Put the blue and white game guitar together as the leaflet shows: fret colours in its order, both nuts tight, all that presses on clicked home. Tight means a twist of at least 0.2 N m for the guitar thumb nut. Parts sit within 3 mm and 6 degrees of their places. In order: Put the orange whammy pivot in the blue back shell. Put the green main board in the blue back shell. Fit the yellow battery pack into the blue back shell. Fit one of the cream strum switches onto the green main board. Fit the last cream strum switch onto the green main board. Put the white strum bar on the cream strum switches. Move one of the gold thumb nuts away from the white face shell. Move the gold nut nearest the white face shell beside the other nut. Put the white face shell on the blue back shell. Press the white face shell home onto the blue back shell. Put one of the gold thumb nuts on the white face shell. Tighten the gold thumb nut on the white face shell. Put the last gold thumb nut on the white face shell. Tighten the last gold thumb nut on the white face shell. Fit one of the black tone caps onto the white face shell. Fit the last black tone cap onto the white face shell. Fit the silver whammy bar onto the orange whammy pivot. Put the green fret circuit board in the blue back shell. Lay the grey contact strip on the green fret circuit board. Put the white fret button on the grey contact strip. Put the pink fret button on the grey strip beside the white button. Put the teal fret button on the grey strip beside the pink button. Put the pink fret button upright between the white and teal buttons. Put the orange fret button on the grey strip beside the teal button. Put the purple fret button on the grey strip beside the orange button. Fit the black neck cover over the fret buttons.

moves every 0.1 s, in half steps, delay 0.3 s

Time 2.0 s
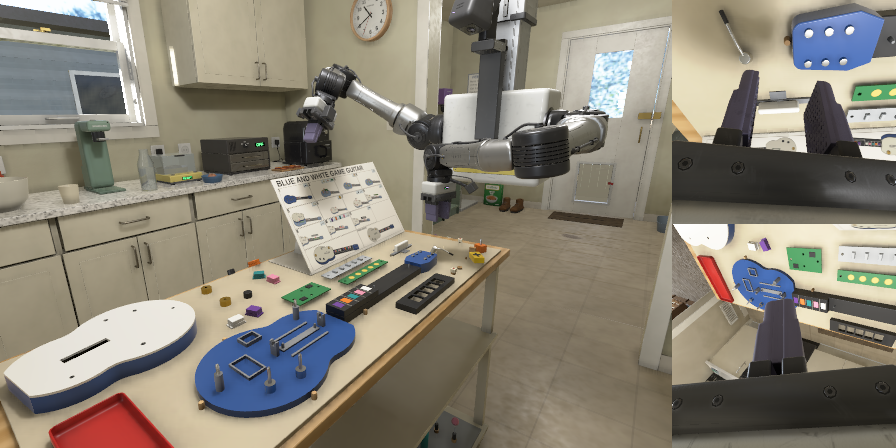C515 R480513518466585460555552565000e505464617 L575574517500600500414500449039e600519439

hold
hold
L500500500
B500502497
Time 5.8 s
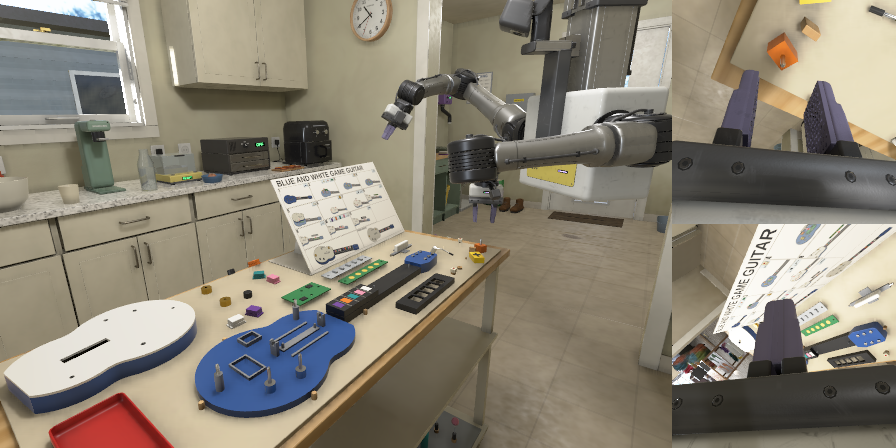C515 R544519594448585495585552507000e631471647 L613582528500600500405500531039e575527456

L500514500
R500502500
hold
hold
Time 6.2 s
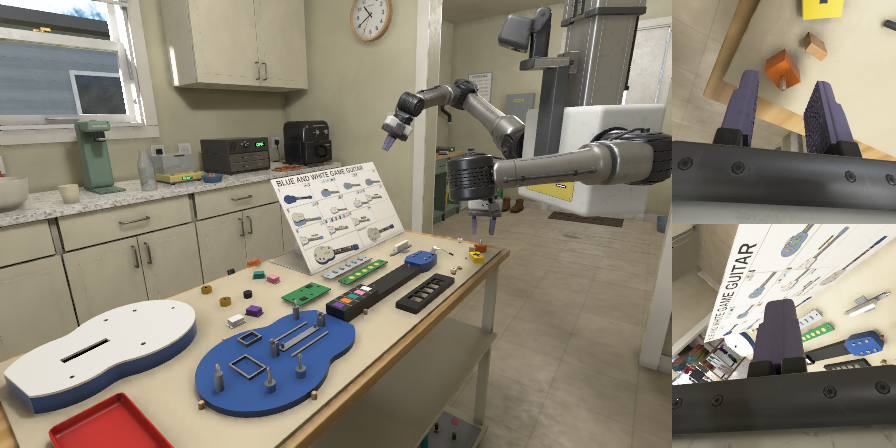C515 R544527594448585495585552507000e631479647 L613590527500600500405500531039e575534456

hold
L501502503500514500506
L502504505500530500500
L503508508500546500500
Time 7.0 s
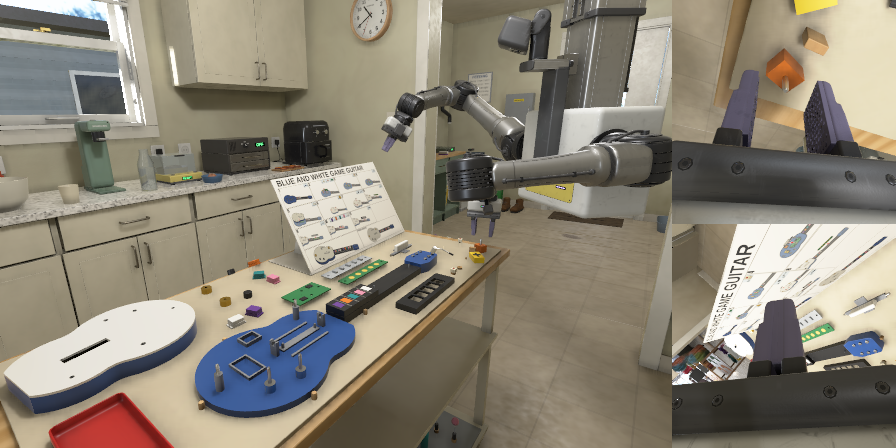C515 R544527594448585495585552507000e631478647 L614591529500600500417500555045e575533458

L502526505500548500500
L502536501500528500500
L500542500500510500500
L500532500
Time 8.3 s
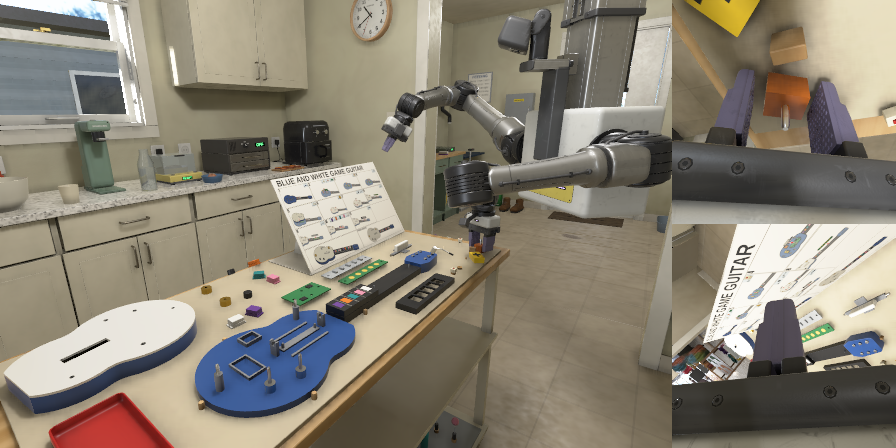C515 R544527594448585495585552507000e631478647 L614603531500600500457500590045e575538462

hold
L500498500
L500488500
L499472497500496500500
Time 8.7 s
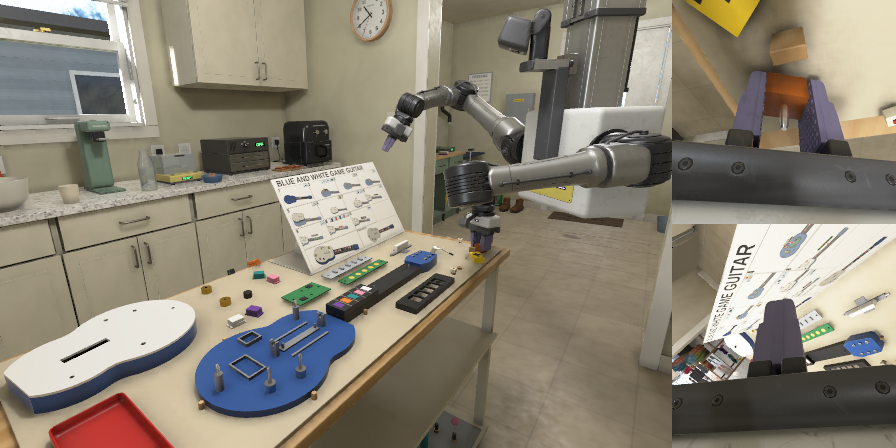C515 R544527594448585495585552507000e631478647 L614603531500600500457500590029e575538462

L493450483500486500500
L489436465500476500500
L479444435500468500500
L471464411500466500500
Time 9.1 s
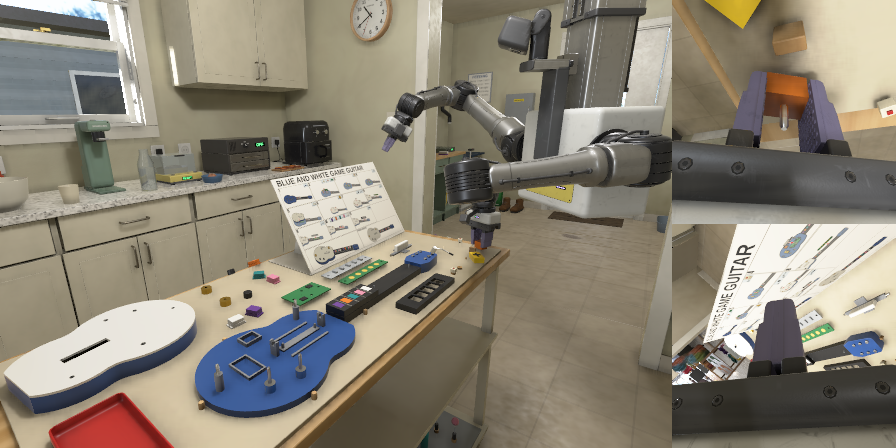C515 R544527594448585495585552507000e631479647 L614597530500600500453500588029e575534460

L467482401498466499500
L467494398498466499500
L467498398500466500500
L467500396500466500500
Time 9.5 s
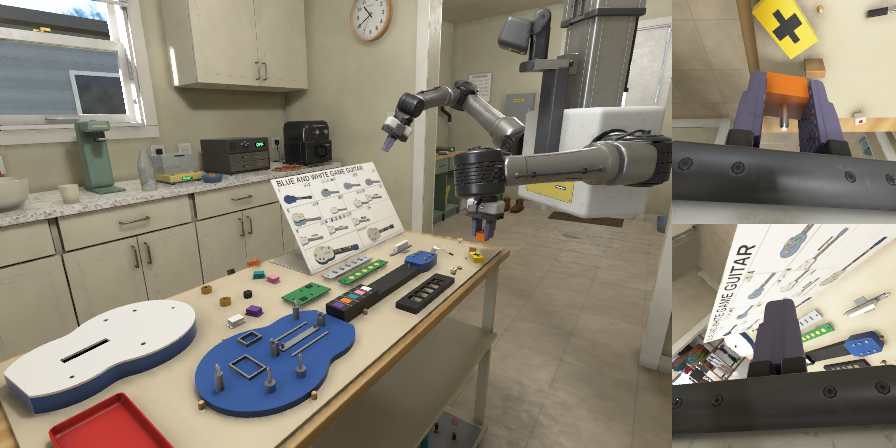C515 R544527594448585495585552507000e631479647 L607588509500600500430500572029e576528438

L466500395498464499500
L465500397498464499500e561488383
L467498398499466502500e570484392
L467498398499466502500
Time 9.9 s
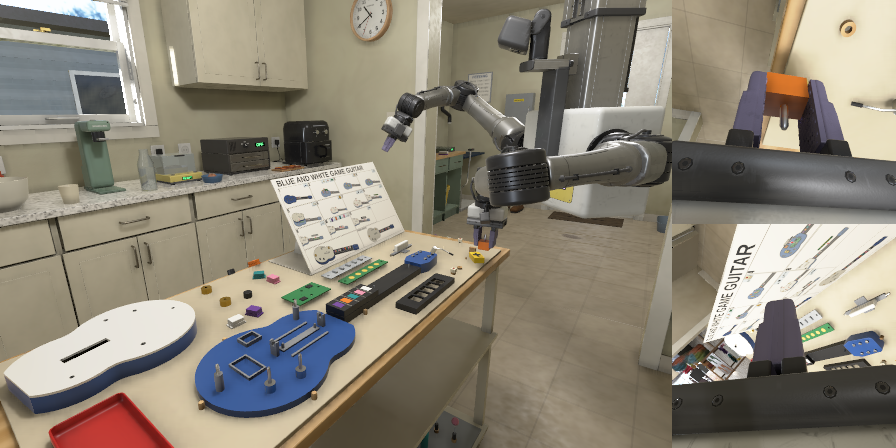C515 R544527594448585495585552507000e631479647 L600588489500600500415500553029e585527410

L467498398500466500500
L466498395500466500500
L467498396498464499500
L469500397498466499500
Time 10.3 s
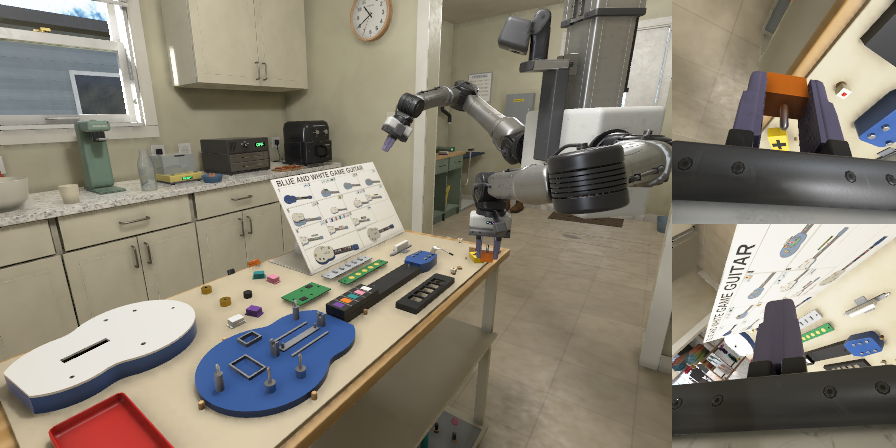C515 R544527594448585495585552507000e631479647 L593587467500600501404500530029e602525387

L473500394500466500500
L480498393499466502500e590494451
L484498393499464502500
L487498393498464499500
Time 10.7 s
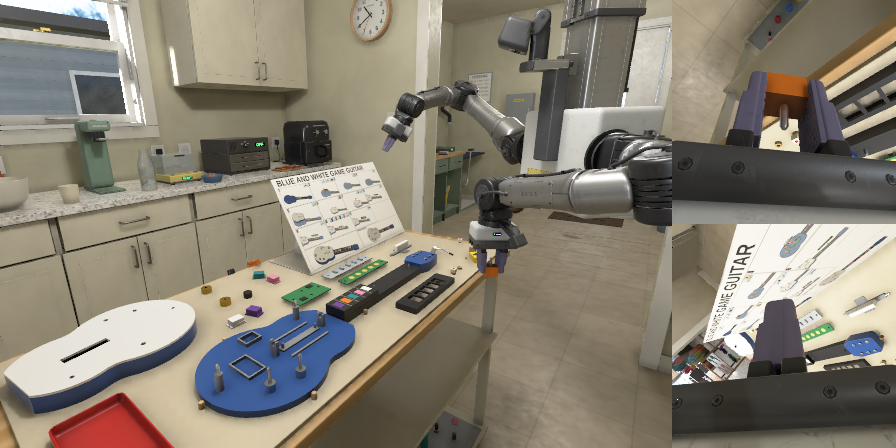C515 R544527594448585495585552507000e631479647 L586587441500600501400500500029e622525372

L492498393498466499500
L494498392499466502500
L494500392500466500500
L494500392500466500500
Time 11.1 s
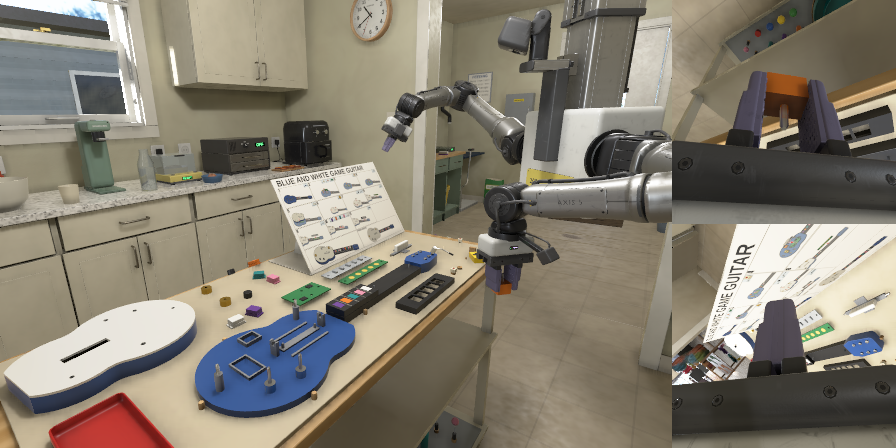C515 R544527594448585495585552507000e631479647 L583587420500600500403500477029e641525364

L492498391498466499500
L492498391498464499500
L494498392499464502500
L494498392499466502500
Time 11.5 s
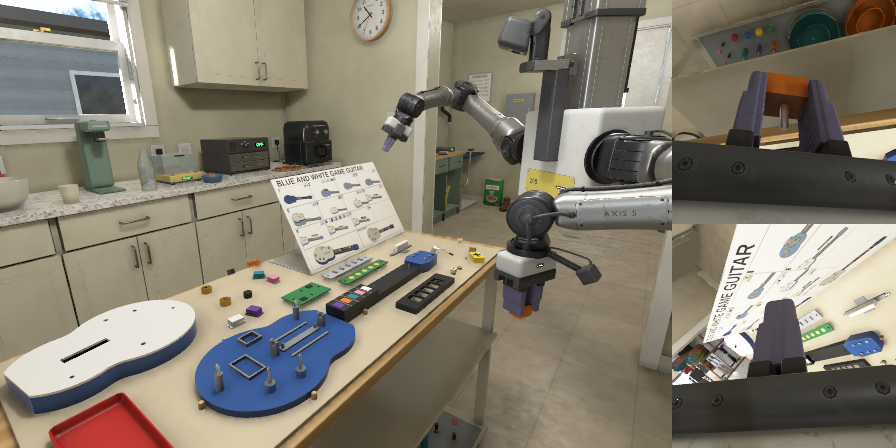C515 R544527594448585495585552507000e631479647 L582586393500600500414501450029e654526361

L494498392498466499500
L494498392498466499500
L492498395499466502500
L493500402499468502500
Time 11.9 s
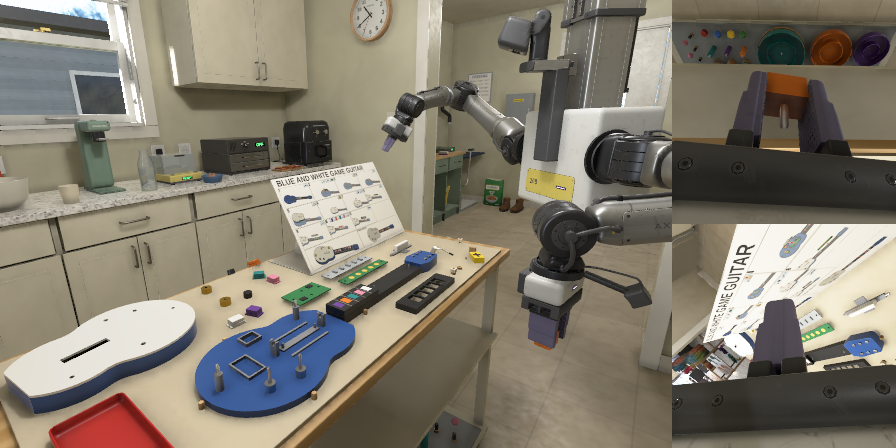C515 R544527594448585495585552507000e631479647 L581586369500600500430500429029e660527360

L496500428498476499500
L496498455498486499500e489494499
L495500479499494502500e494494499
Le498498499
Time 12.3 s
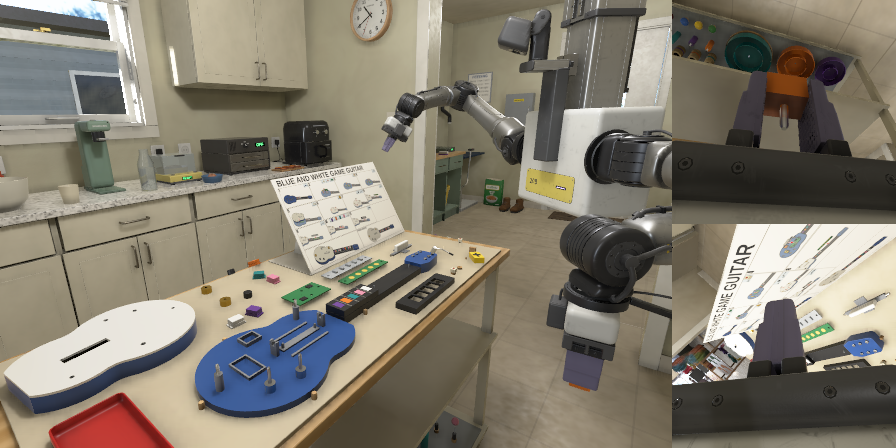C515 R544527594448585495585552507000e631479647 L580586351500600500446500416029e660527360

hold
hold
B500499499
B504496493
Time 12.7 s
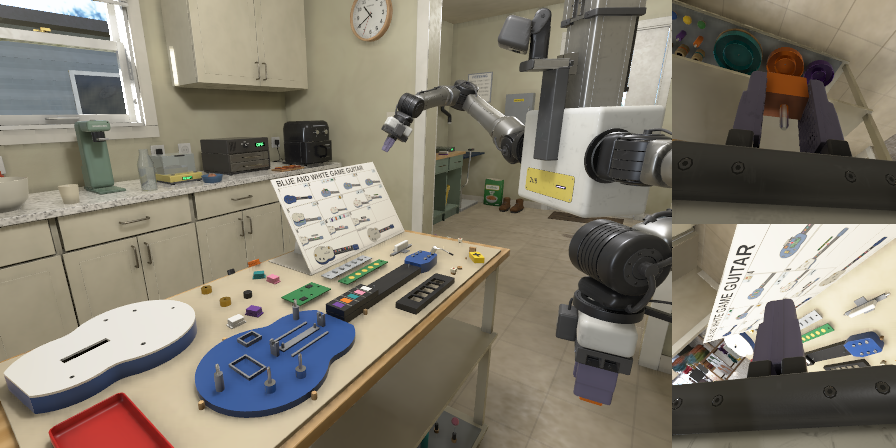C515 R544528594448585495585552507000e631478647 L579586349499600500448500415029e659526360

L501500503 B511490480
B518482465
B525475451
B532471441
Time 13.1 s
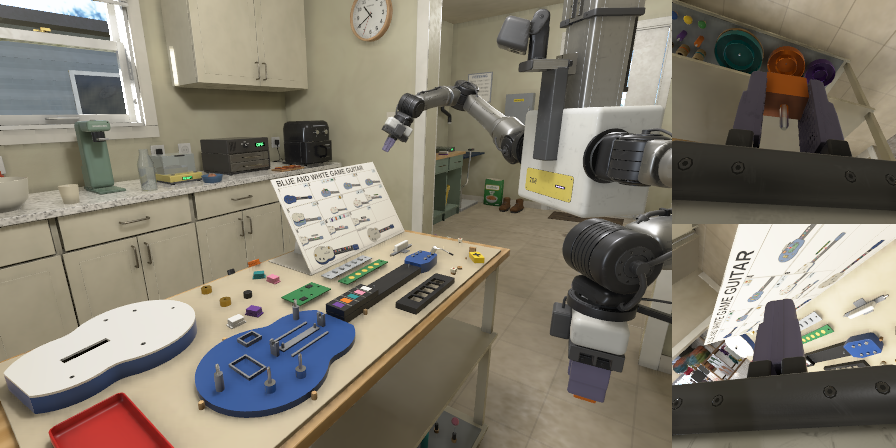C515 R545528598448585496585552505000e632478650 L574586353500600500446500416029e653526362

B538469434
B542468429
B544469427
B544473430
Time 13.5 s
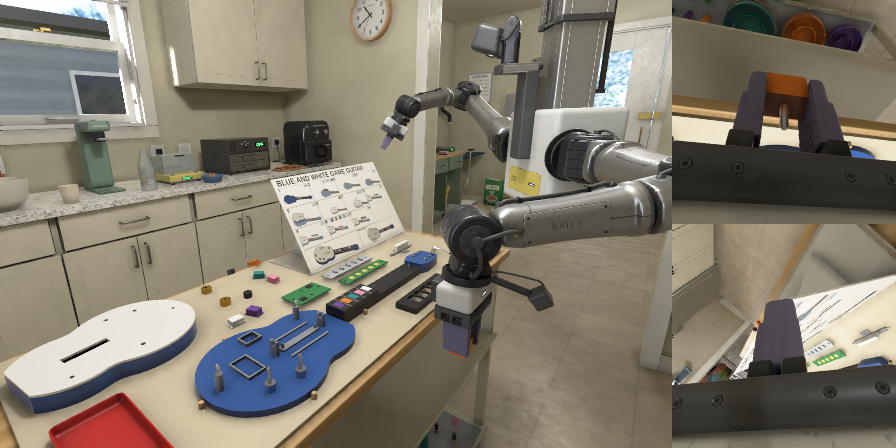C515 R547528636448585507584553488000e642478666 L527586389500600500430500429029e614526379

B543478434
B538483442
B532487452
B524491465
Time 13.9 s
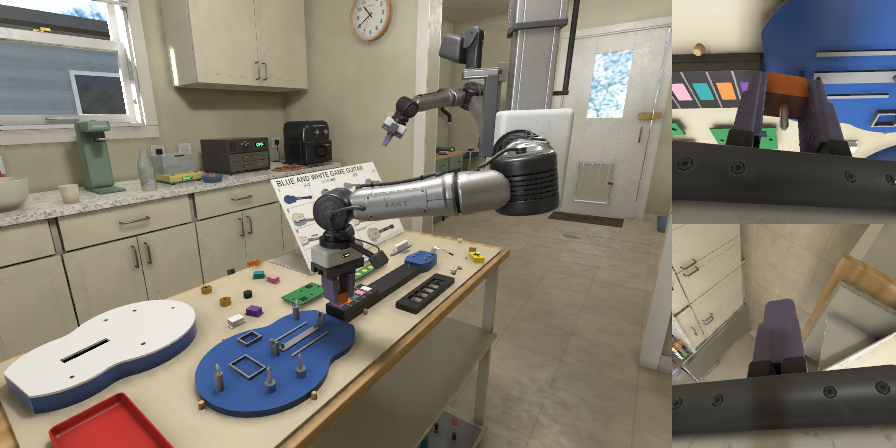C515 R554527668450585516581553473000e655479681 L488586430500600500418500443029e566526407

B514495480
hold
hold
hold
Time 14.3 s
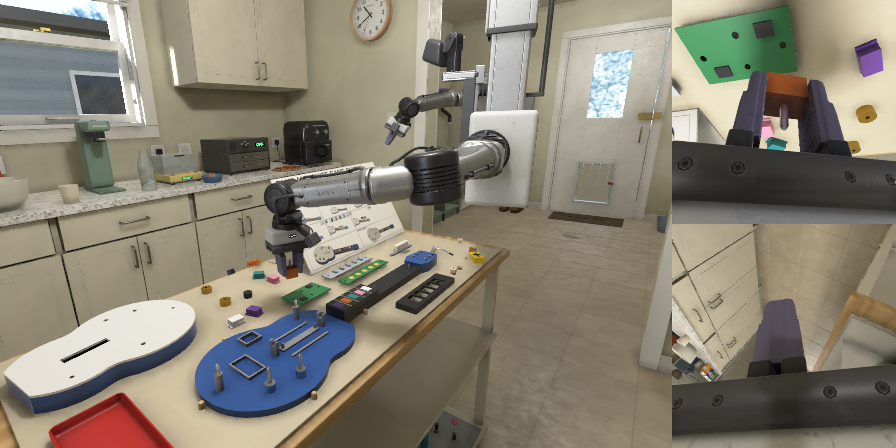C515 R560527685452585522577553464000e662478687 L467586456500600500412500453029e542526424

hold
hold
hold
hold
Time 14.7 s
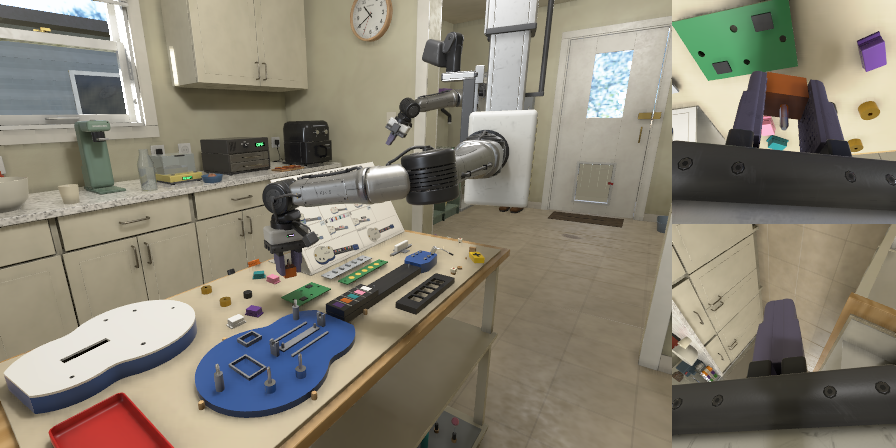C515 R560527684452585522577552464000e662478686 L468586454499600500412500453029e543526424

hold
hold
L494504481500496500500
L486508457500490500500
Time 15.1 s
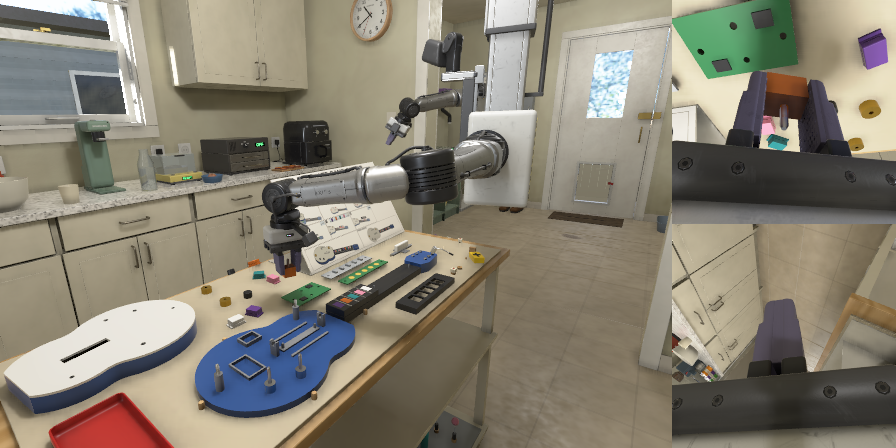C515 R560527684452585522577552464000e662478686 L468586455500600500412500453029e543526424

L480512434500484500500
L474516418500480500500
L471518411500480500500
L470518409499480502500
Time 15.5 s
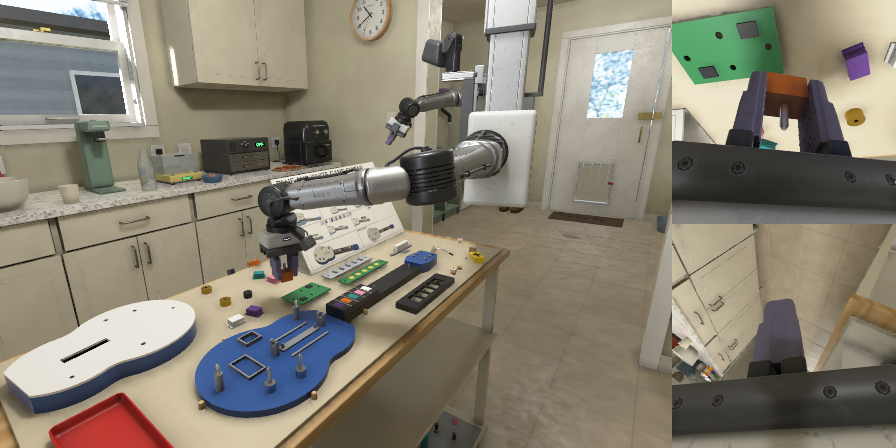C515 R560527684452585522577552464000e662478686 L464588444500600500417500445029e542527424

L470518409499478502500
L472518410498478499500
L474516415498480499500
L475514425499482502500
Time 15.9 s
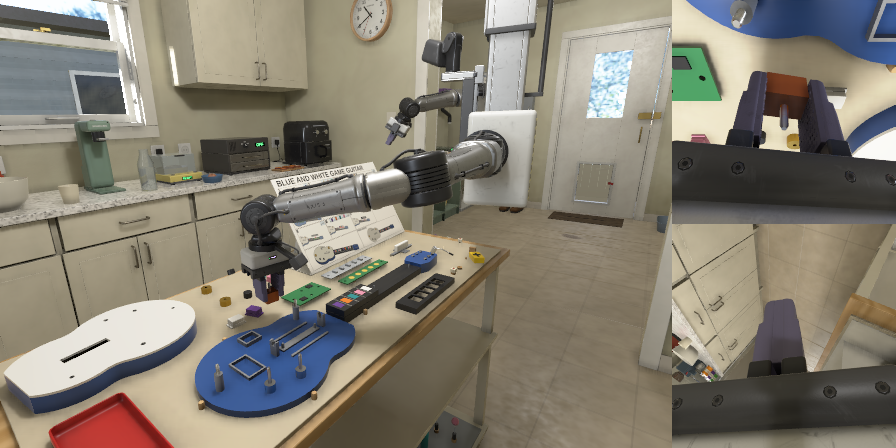C515 R560527684452585522577552464000e662478686 L459591427500600501425500434029e539528427

L481512445499488502500
L489508468498494499500
L496504487498496499500
hold
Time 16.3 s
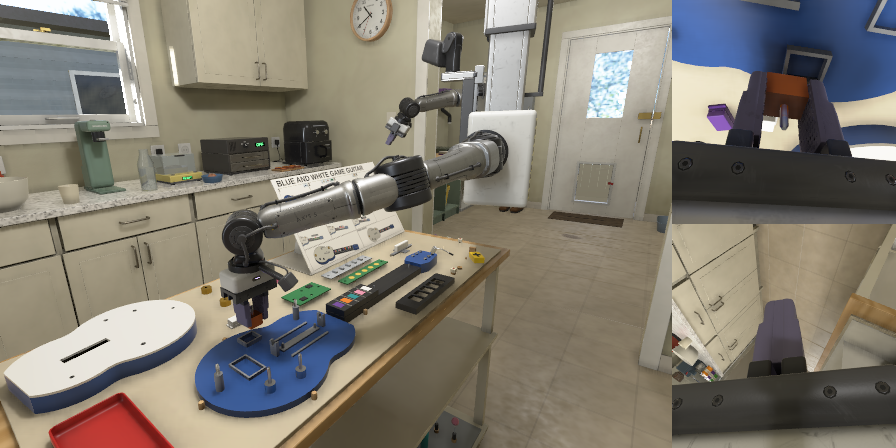C515 R560527684452585522577552464000e662478686 L453595410500600501434501424029e530532435

hold
hold
L500508500
L498516499
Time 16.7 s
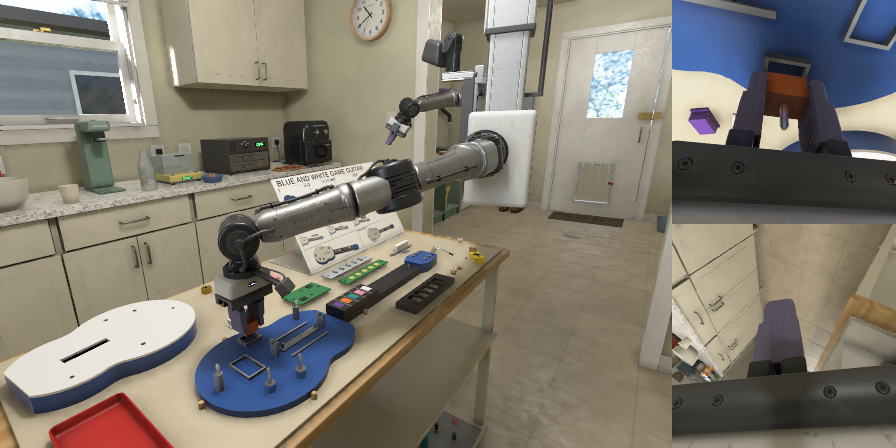C515 R560527684452585522577552464000e662478686 L453595409500600500435500424029e528533437

L500518500
L500516500
L500514500
L500512500
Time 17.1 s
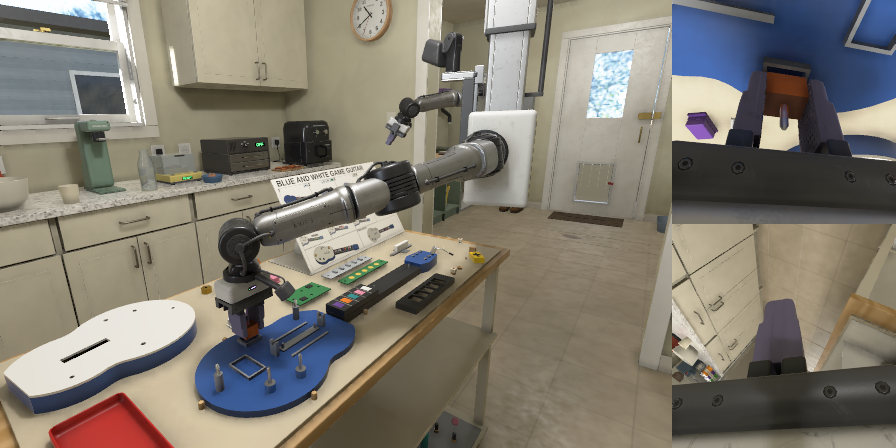C515 R560527684452585522577552464000e662478686 L453598409500600500435500424029e527534439

hold
hold
L500502500500502500532
hold
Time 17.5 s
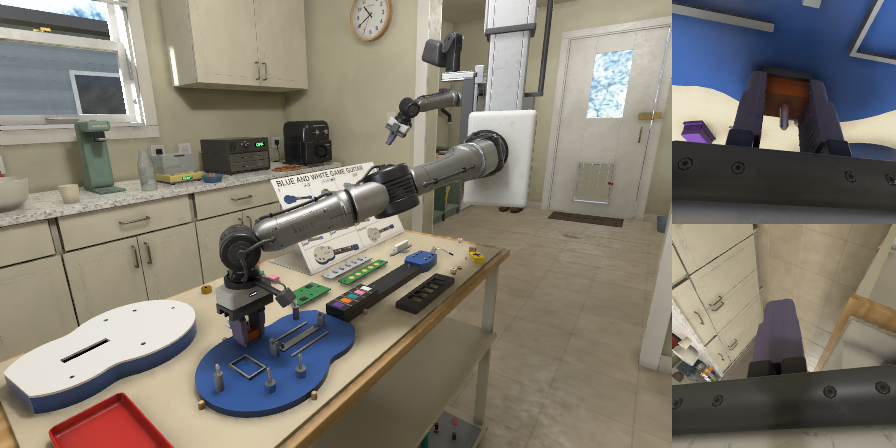C515 R560527684452585522577552464000e662478686 L453600409500600500435500424029e527536439

hold
hold
hold
hold
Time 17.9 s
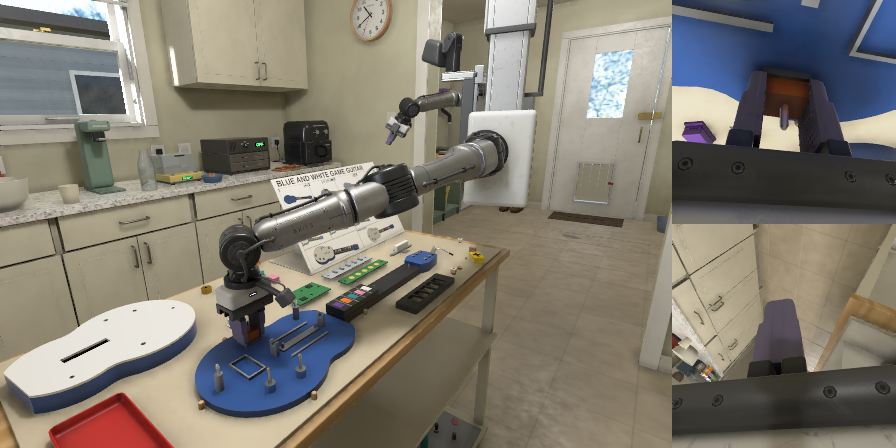C515 R560527684452585522577552464000e662478686 L453600409500600500435500424031e527536439

hold
hold
L500498500
L500490500
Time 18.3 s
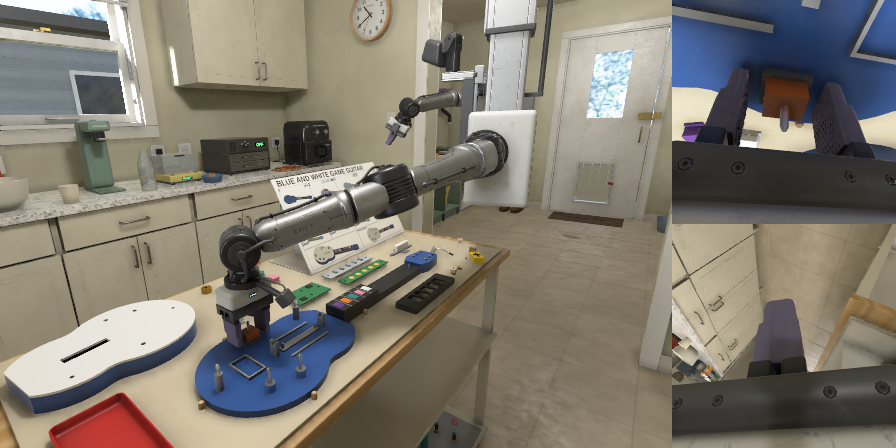C515 R560527684452585522577552464000e662478686 L453600409500600500435500424061e527536439

L500478500500498500500
L500456500500494500500e512470486
L502438505500486500500e521460477
L511432523500466500500
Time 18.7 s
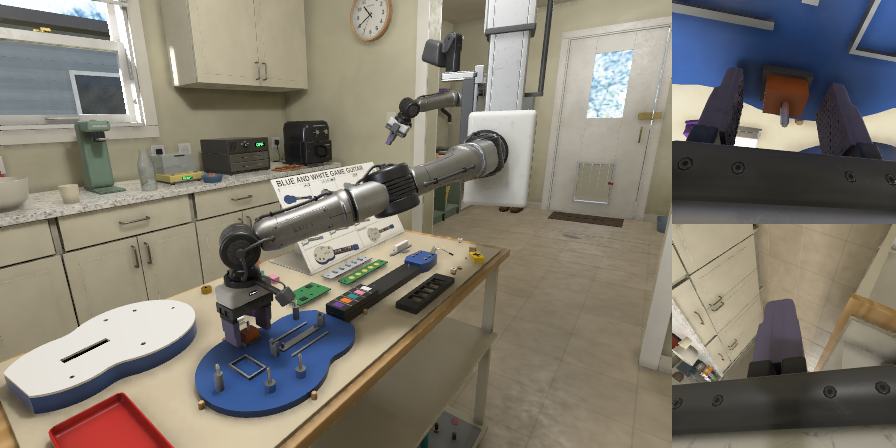C515 R560527684452585522577552464000e662478686 L453598409500600500435500424061e527535438

L524438546500446500500
L535464567500436500500
L540492581502436501500
L542508586503436499500
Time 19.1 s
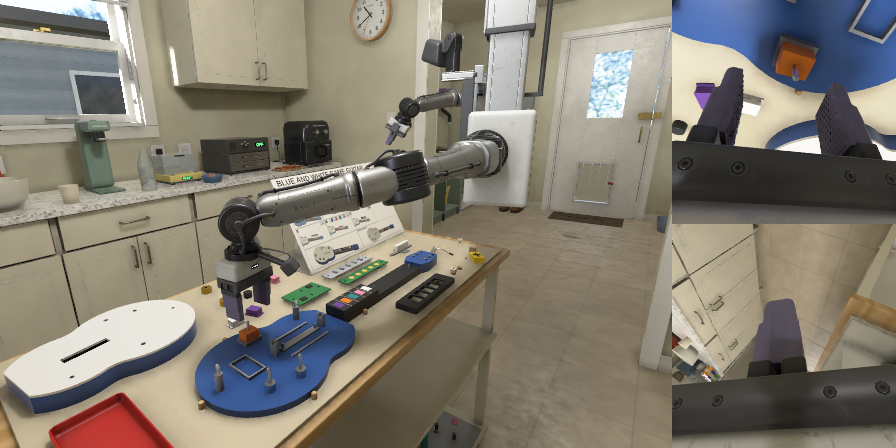C515 R560527684452585522577552464000e662478687 L455584414500600500456500410061e535527430

L543514587501434498500
L543516587501434498500
L543518587503436499500
L543520587502436501500
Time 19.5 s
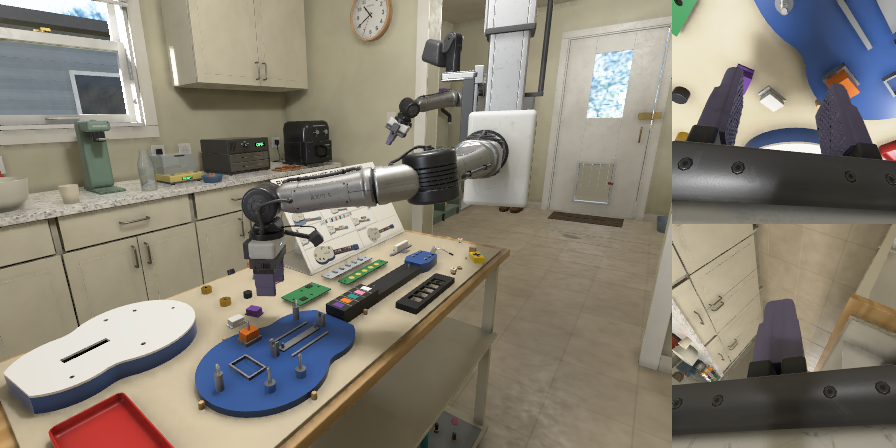C515 R560527684452585522577552464000e662478687 L466585434499600499510499400061e545526422

L542518586500436500500
L539516582501438498500
L536516574503444499500
L527512554503460499500
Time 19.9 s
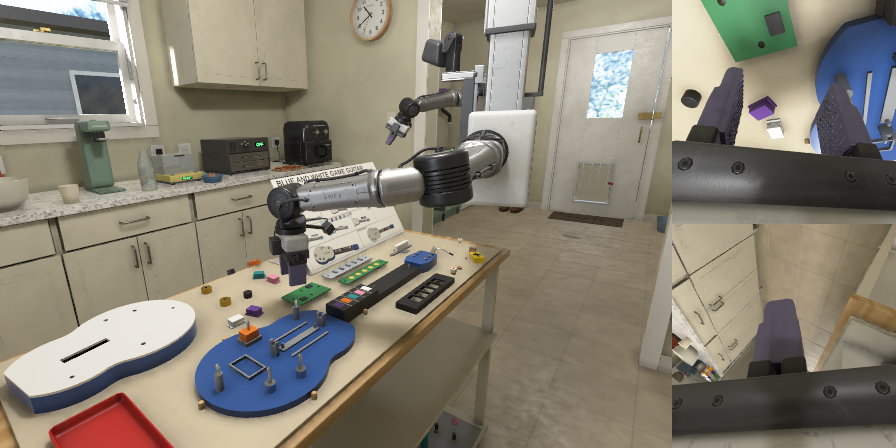C515 R560527684452585522577552464000e662478686 L474588451499600499550499413061e549527420

L517508533501476498500
L508502515500488500500
hold
L500500500
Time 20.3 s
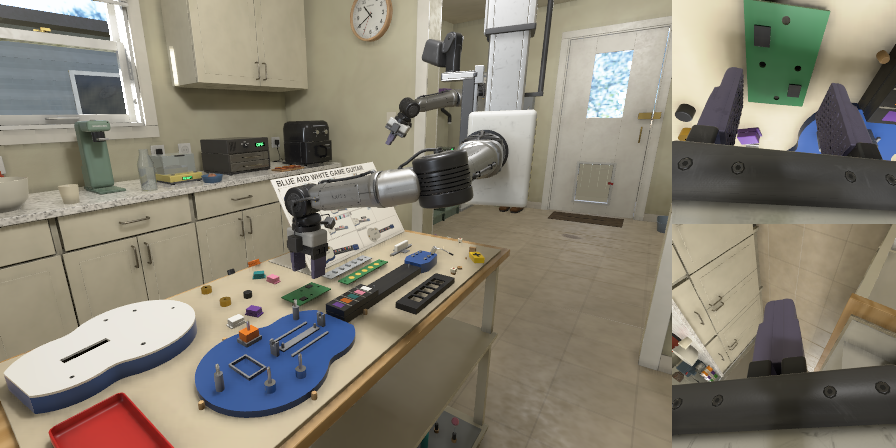C515 R560527684452585522577552464000e662478686 L480590463500600499574500433061e548527421

hold
L498502499501500498521
L496512496
L493522492
L490532488
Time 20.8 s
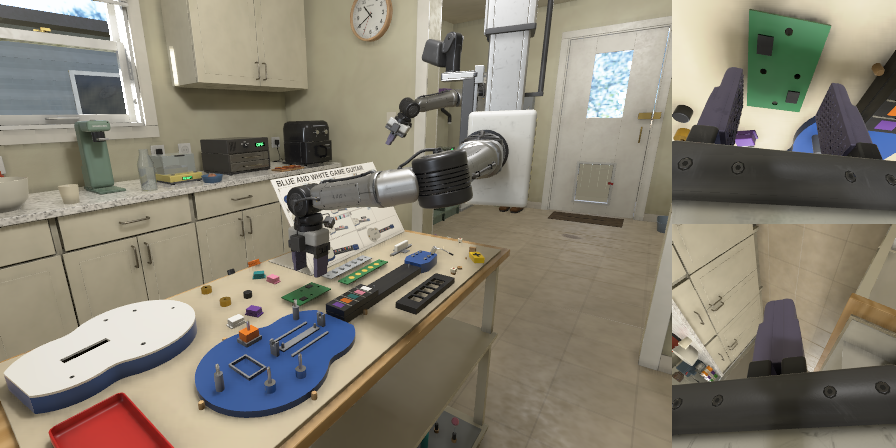C515 R560527684452585522577552464000e662478686 L480590463500600500576500435061e548527421

L488540487
L489544490
L494542495
L499530497
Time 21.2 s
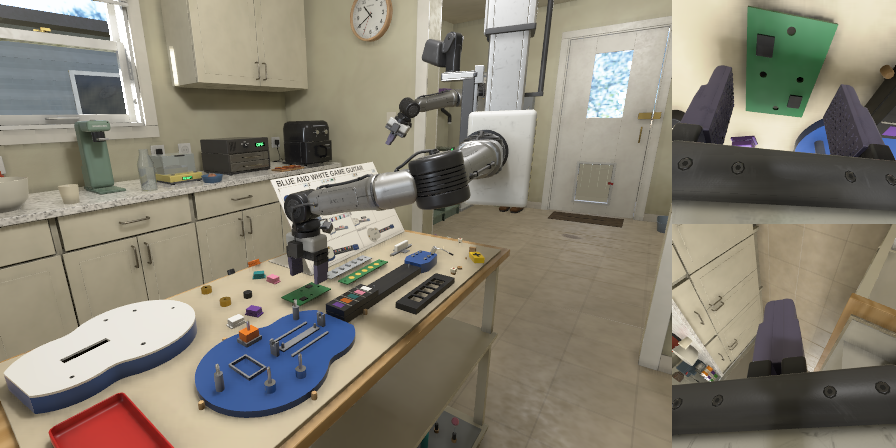C515 R560527684452585522577552464000e662478687 L478597461500600500576500435082e546528422

L501516498
L500506500
L500502500
hold
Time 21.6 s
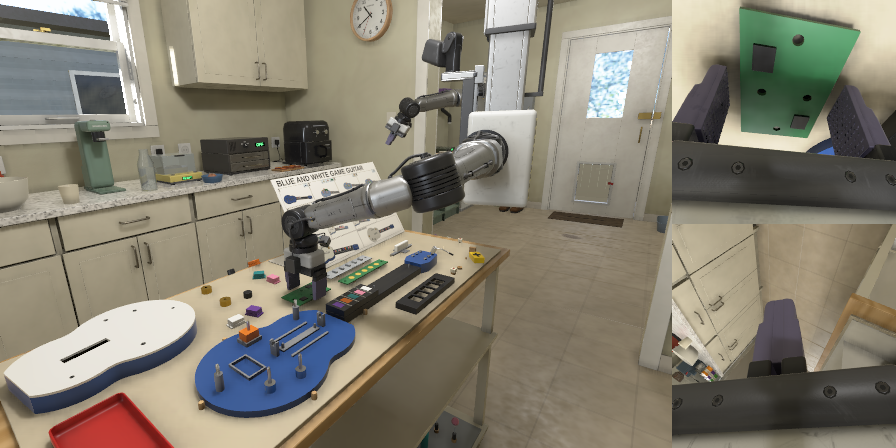C515 R560527684452585522577552464000e662478686 L478604460500600500576500435082e544529423

hold
L500500500500500500460
L498500499500500500460
L500500500500500500460
L500500500
L500500500500500500460
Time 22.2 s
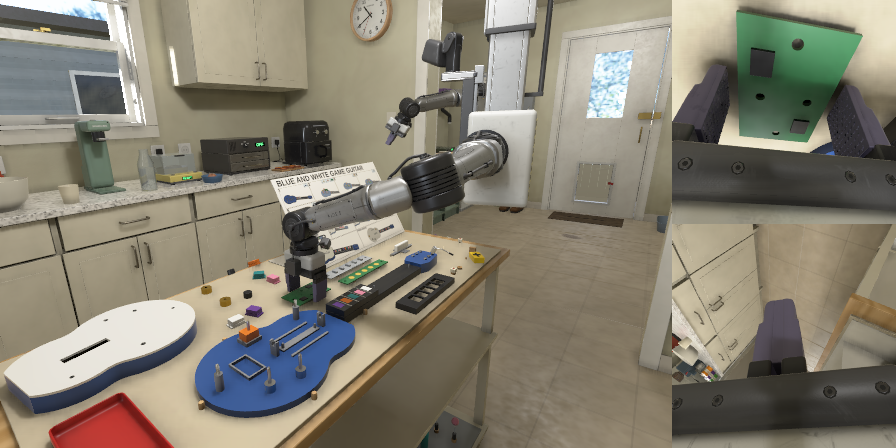C515 R560527684452585522577552464000e662478686 L477604460500600500576500435082e544529423

L500500500500500500490
L500496500500500500490
L500488500500500500490
L496474496
